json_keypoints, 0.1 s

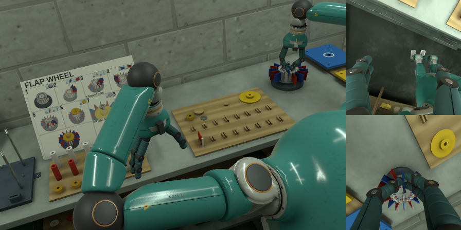R 491 -420 117, 8 7 -99, 75 65 11, 0, tips 0 -8 146, 12 7 147, -12 8 146. L 311 319 208, 0 0 -100, 0 -100 0, 126, tips 0 75 145, 12 -74 147, -12 -74 147. Base. Camera -270 594 777, 71 -41 -57, -57 -81 -13
{"right": {"points": [481.2, -428.2, 236.0, 483.5, -426.1, 115.6, 498.5, -413.0, 117.8], "thumb": [0.0, -7.6, 145.5], "index": [11.5, 6.8, 147.0], "middle": [-11.5, 7.9, 146.5]}, "left": {"points": [311.1, 318.6, 328.2, 311.3, 245.5, 208.3, 311.1, 391.6, 208.2], "thumb": [0.0, 75.1, 145.4], "index": [11.5, -74.1, 146.5], "middle": [-11.5, -74.1, 146.5]}, "base": [0.0, 0.0, 0.000]}

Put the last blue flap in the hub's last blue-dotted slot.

{"right": {"points": [482.3, -427.7, 235.1, 484.1, -426.5, 114.7, 499.4, -413.9, 116.7], "thumb": [0.0, 4.0, 139.9], "index": [11.5, -2.2, 143.0], "middle": [-11.5, -0.9, 142.6]}, "left": {"points": [311.2, 318.8, 328.4, 311.3, 245.7, 208.5, 311.1, 391.8, 208.4]}, "base": [0.2, 0.1, 0.000]}
